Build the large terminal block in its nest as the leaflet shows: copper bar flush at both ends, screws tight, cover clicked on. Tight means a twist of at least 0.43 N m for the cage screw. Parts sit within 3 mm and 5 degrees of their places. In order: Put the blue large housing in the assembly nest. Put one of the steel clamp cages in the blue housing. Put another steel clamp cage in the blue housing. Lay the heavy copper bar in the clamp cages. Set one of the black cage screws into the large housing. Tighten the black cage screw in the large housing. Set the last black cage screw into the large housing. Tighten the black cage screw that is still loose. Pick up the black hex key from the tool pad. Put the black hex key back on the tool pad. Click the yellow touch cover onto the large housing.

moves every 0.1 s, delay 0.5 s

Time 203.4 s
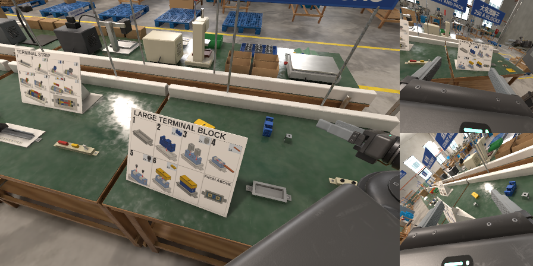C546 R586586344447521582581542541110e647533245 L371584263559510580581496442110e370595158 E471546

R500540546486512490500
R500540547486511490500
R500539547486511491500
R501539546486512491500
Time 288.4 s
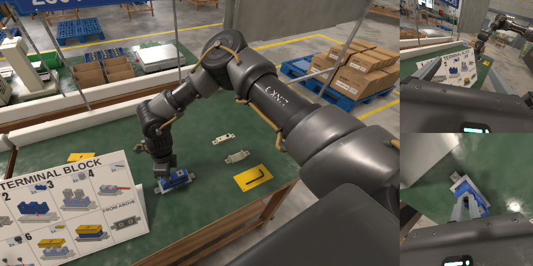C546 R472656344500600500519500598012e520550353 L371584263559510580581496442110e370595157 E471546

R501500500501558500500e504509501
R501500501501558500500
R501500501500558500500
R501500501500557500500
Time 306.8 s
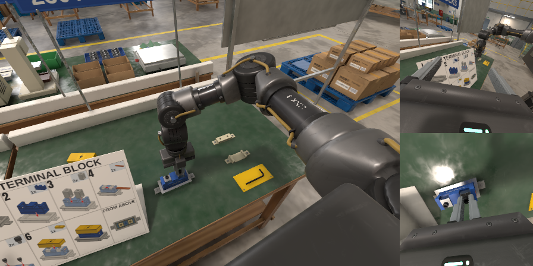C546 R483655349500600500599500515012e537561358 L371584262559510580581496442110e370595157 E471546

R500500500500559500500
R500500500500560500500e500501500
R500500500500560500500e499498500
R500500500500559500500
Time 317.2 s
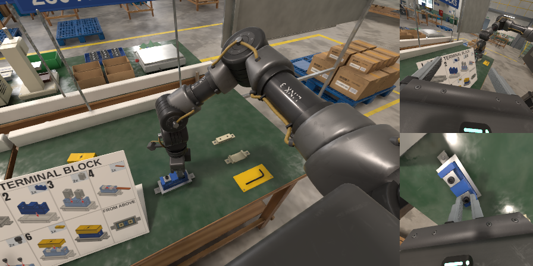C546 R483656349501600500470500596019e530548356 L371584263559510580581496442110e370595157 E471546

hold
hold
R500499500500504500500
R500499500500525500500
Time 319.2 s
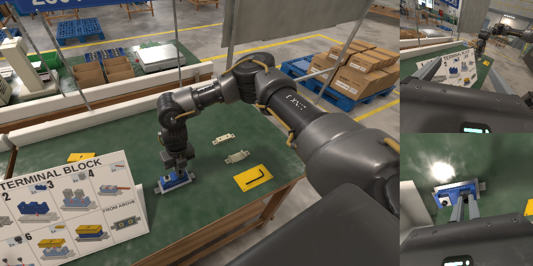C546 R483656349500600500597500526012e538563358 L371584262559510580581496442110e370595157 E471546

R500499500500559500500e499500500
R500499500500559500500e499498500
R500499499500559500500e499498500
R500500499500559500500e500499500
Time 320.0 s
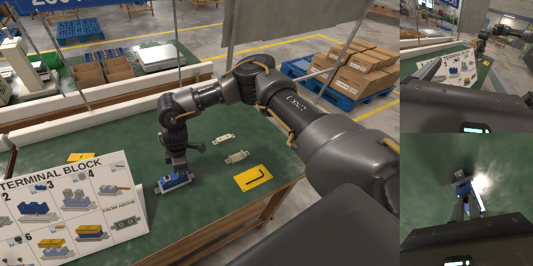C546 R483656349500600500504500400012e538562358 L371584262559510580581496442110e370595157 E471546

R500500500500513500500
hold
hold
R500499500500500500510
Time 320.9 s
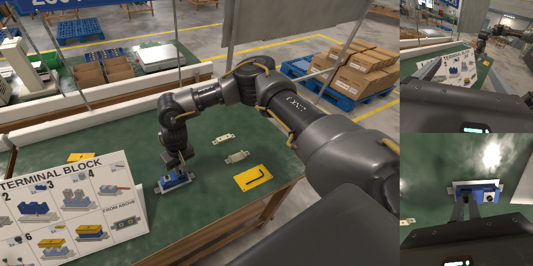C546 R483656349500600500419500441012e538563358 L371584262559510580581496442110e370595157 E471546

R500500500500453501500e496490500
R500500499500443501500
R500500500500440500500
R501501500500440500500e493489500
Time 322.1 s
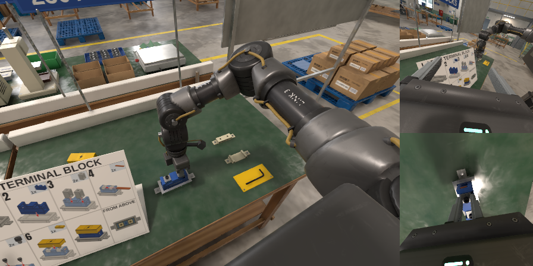C546 R483656349500600500560500420019e534553357 L371584262559510580581496442110e370595157 E471546

R500500500500441500500e500502500
R500500500500441500500
R501500500500441500500e500500500
R500499500500440501500e501501500
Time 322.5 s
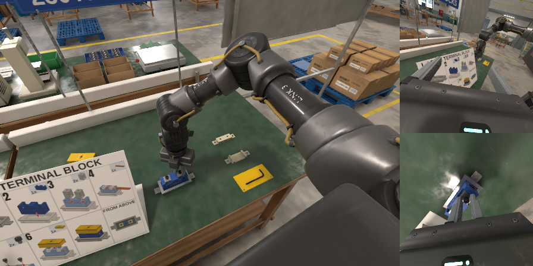C546 R483656349500600500600500498019e531548356 L371584262559510580581496442110e370595157 E471546

R500500500500441501500e501502500
R501500500500441500500e500499500
R501501500500441500500e500501500
R500500500500439500500e500500500
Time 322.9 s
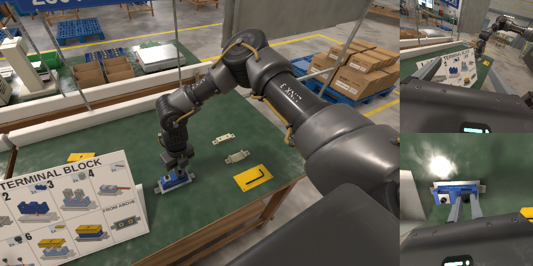C546 R483656349501600500565500576019e530548356 L371584262559510580581496442110e370595157 E471546

R500500501500441500500e502500501
R500500500500441500500e500500500
R500499500500445500481
R500500500500465500500
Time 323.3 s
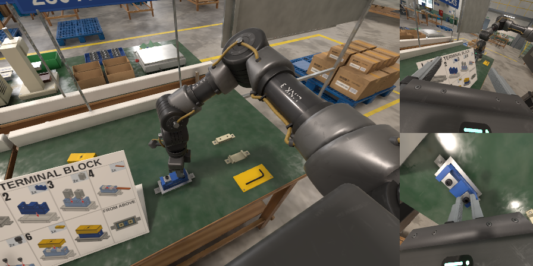C546 R483656349500600500481500598019e530548356 L371584262559510580581496442110e370595157 E471546

R499499500500487500500
hold
R500499500500504500500
R500500500500525500500
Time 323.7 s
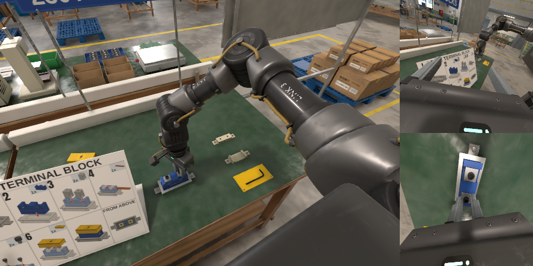C546 R483656349500600500412500547019e530547356 L371584262559510580581496442110e370595157 E471546

R501500500500548500500
R500500500500558501500
R500500500500559501500
R500500500500559500500
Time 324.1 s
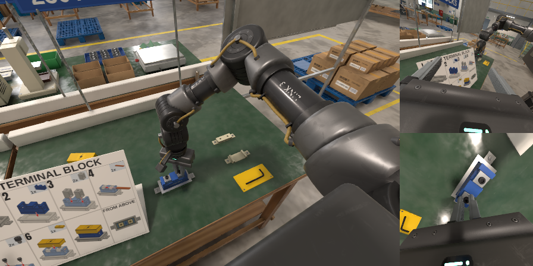C546 R483656349500600500404500528012e530547356 L371584262559510580581496442110e370595157 E471546

R500500500500560500500e505509501
R500500500500560500500
R500500500500560500500
R500500500500560500500
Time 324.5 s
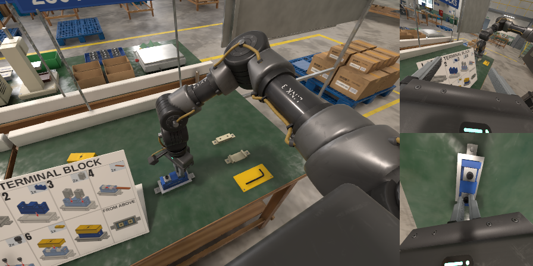C546 R483656349500600500445500583012e533552357 L371584262559510580581496442110e370595157 E471546

R500500500500560500500
R500500500500560499500
R500500500500559499500e503508500
R500500500500559500500e500501500
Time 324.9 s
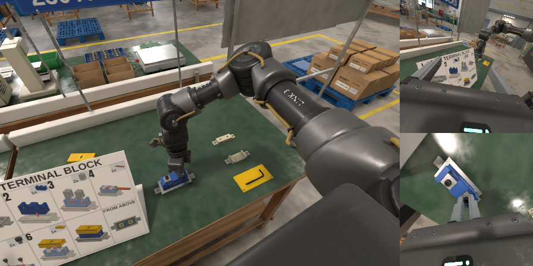C546 R483657349500600500530500595012e536558358 L371585263559510580581496442110e371595157 E471546

R501499500500559500500e500500500
R501500500500560500500e501502500
R501501500500560500500e499501500
R500500500500560500500
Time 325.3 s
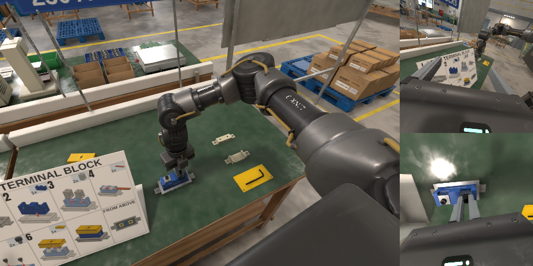C546 R483657349500600500593500536012e537563358 L371585262559510580581496442110e370595157 E471546

R500500500500560500500e499500500
R500500500500560500500e498499500
R500499500500560500500e499499500
R500500500500559500500e499498500
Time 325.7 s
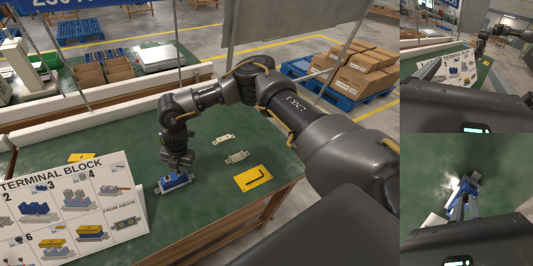C546 R483657349500600500587500450012e538563358 L371585262559510580581496442110e370595157 E471546

R500500500499560500500
R500500500499560500500e504507500
R500500500500556500500e502504500
R500499500500534500500
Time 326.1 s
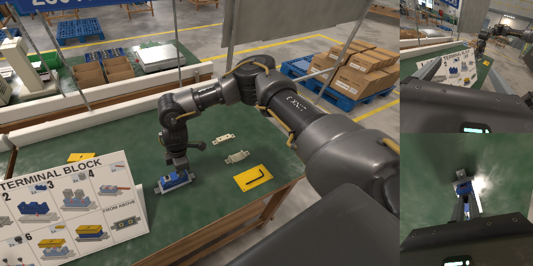C546 R483657349500600500515500401012e538563358 L371584262559510580581496442110e370595157 E471546

R500499500500513500500
hold
hold
R500500499500499500510
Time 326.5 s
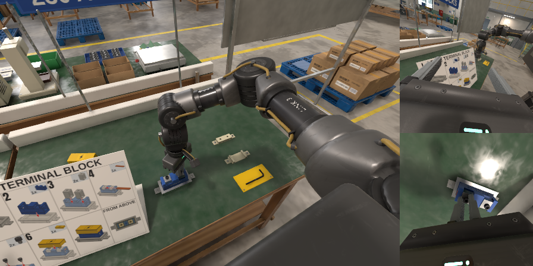C546 R483656349500600500433500426012e538564358 L371584262559510580581496442110e370595157 E471546

R500500499500499500507
hold
hold
R501500501500496500500
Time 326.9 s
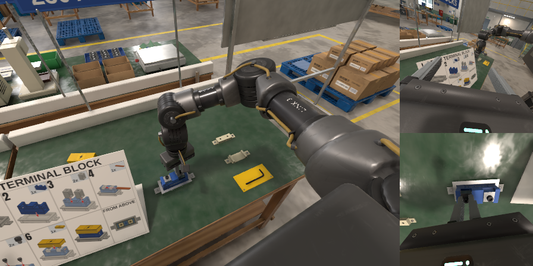C546 R483656349500600500419500442012e538564358 L371584262559510580581496442110e370595157 E471546

R501500501500476500500
R500500500500453501500e498489501
R499500499500443501500
R500499499500441500500
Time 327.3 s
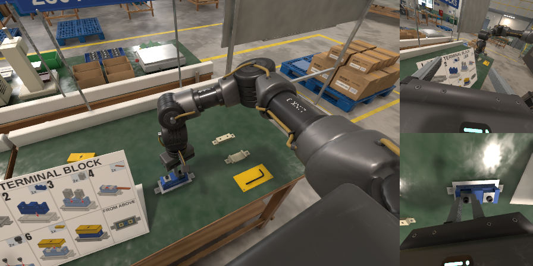C546 R483656349500600500419500441021e538564358 L371584262559510580581496442110e370595157 E471546

R501499500500440500500
R500500501500441500500e495486499
R501500500500441500500
R500500500500441500500
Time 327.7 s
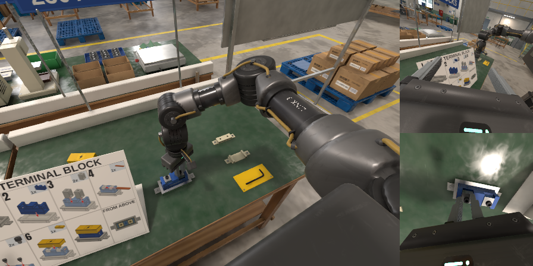C546 R483656349499600500454500411019e537561358 L371584262559510580581496442110e370595157 E471546

R500500500500441500500e492487499
R500500500500441500500
R500499500500440500500
R500500499500440500500
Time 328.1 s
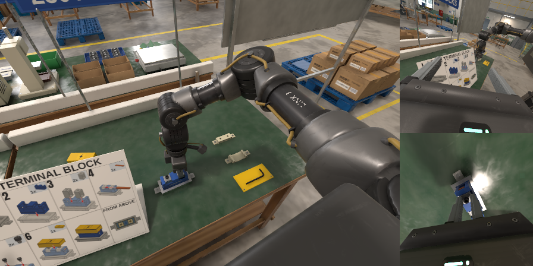C546 R483656349500600500541500409019e535556358 L371584262559510580581496442110e370595157 E471546

R501500500500440501500
R501500500500441501500e498494499
R500499500500441500500e500499500
R500500500500440500500
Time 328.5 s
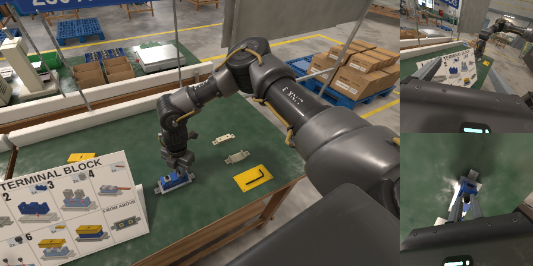C546 R483657349501600499597499474019e532551357 L371585263559510580581496442110e371595157 E471546

R500500500500440500500e500501500
R500499500500441500500
R500500500500442500500e500501500
R500500500500441500500e502502501
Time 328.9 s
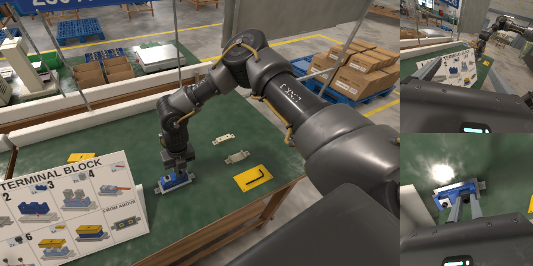C546 R483656349500600500581500559019e530549356 L371584262559510580581496442110e370595157 E471546

R500500501500440500500e502501501
R500500501500441500500e500500500
R501501500499440500500e500499500
R501500500499445500481e503501501
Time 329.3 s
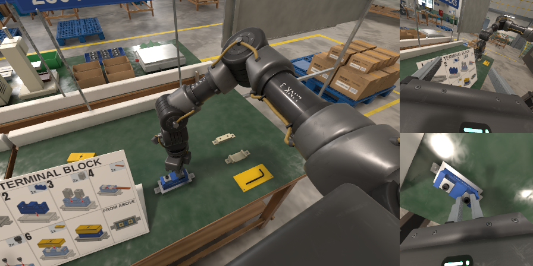C546 R483656349501600500505500600019e530548356 L371584262559510580581496442110e370595157 E471546

R500499500500465500500
R500500499500488500500
hold
R500500500500500500500
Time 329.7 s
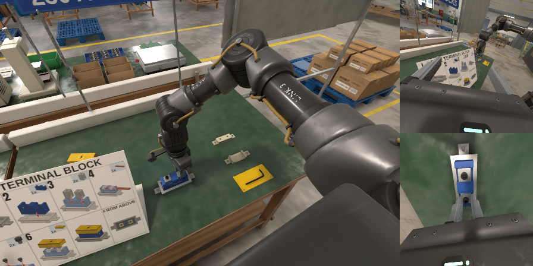C546 R483657349500600501433500574019e530549356 L371584262559510580581496442110e370595157 E471546

hold
R500500500500504500500
R500500500500525500500
R500500500500547500500
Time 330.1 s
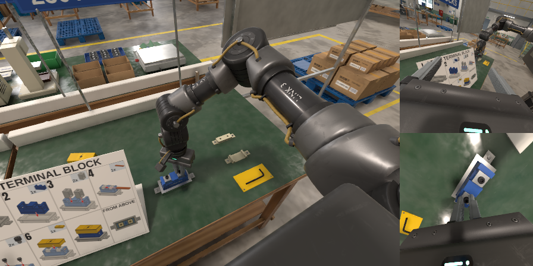C546 R483656349500600500405500530012e530548356 L371584262559510580581496442110e370595157 E471546

R500500500500557500500
R500500500500559500500
R500500500500560500500
R500500500500560500500e505509501
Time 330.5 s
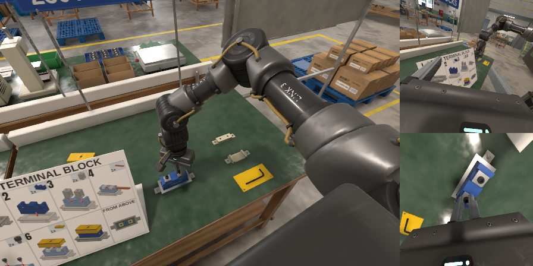C546 R483656349500600500411500545011e531549357 L371584262559510580581496442110e370595157 E471546

R500500500501559500500
R500501500501559500500
R500500500500559500500
R500500500500560500500
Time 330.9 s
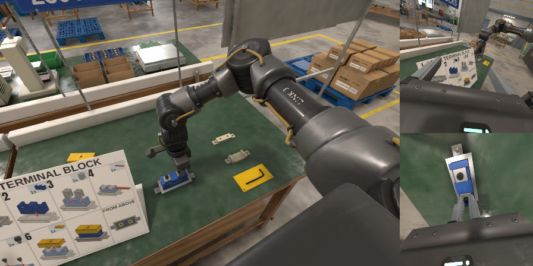C546 R483656349501600500477500597011e534555357 L371584262559510580581496442110e370595157 E471546

R500500500500559500500
R501500500500559500500e501504500
R501500500500559500500e499499500
R500500500500560500500e499500500
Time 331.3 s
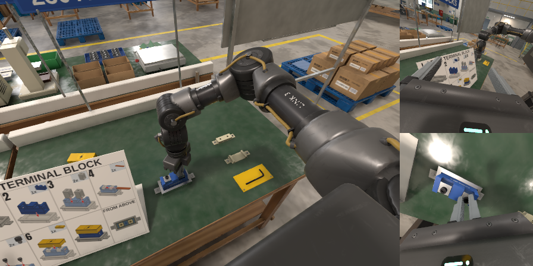C546 R483656349500600500561500579011e536560358 L371584263559510580581496442110e370595158 E471546

R500500500500560500500e498499500
R500500500500559500500
R500500500500559500500e500500500
R500500500500559500500e499499500
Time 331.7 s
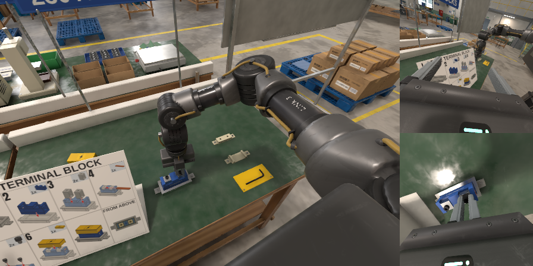C546 R483657349500600500600500503011e537563358 L371585262559510580581496442110e370595157 E471546

R500500500500559500500e501502500
R500500500500559500500e500499500
R500500500500560500500
R500500500500559500500e499499500
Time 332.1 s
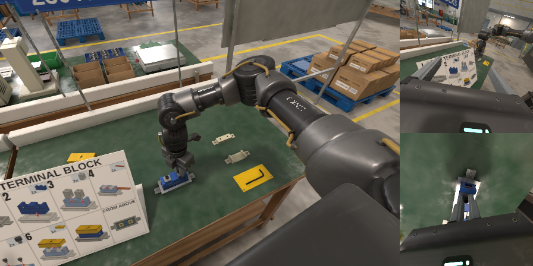C546 R483657349500600500565500424011e538563358 L371584262559510580581496442110e370595157 E471546

R501500500500561500500e499499500
R500500500500557500500
R500500500500536500500
hold
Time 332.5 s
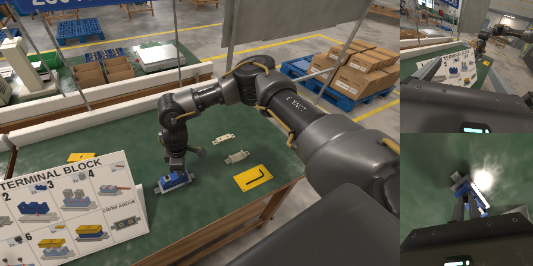C546 R483657349500600500482500402012e538564358 L371585263559510580581496442110e370595157 E471546

hold
hold
R500500500500500500510
hold
